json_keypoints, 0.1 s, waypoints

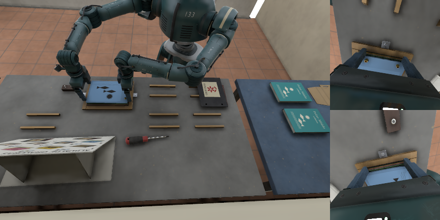R 582 -247 903, 0 1 -100, -84 -55 -1, 101. L 462 -58 903, 0 2 -100, 83 55 1, 101. Base. Camera 836 328 1583, -47 -22 -85, -52 85 7
{"right": {"points": [582.4, -248.5, 1023.4, 632.8, -213.6, 903.8, 531.9, -280.0, 902.9]}, "left": {"points": [461.7, -61.2, 1022.8, 512.1, -25.2, 903.7, 411.4, -91.6, 902.0]}, "base": [0.0, 0.0, 0.000]}

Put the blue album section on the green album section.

{"right": {"points": [580.6, -243.9, 1017.2, 628.8, -206.4, 897.7, 529.4, -273.6, 896.8]}, "left": {"points": [463.5, -63.5, 1019.8, 514.7, -29.1, 900.7, 415.5, -96.5, 899.0]}, "base": [-0.1, 0.0, 0.000]}
